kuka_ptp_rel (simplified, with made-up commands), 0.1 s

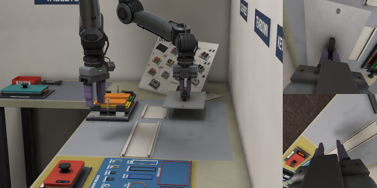R joints 29 71 -120 125 0 -51 -49, 47 -301 142, 0 0 -100, 52 85 0, 43. L joints 3 9 -36 81 -39 -76 -20, 335 59 79, 0 0 -100, -100 6 0, 16. Torso joints 765. Base. Camera 380 -1779 556, -12 96 -25, 99 12 -1

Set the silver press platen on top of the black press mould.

L: PTP_REL {A1 -2.78, A2 1.19, A3 -0.44, A4 3.88, A5 -0.02, A6 -0.99, A7 1.24}
L: GRIP(0.1)
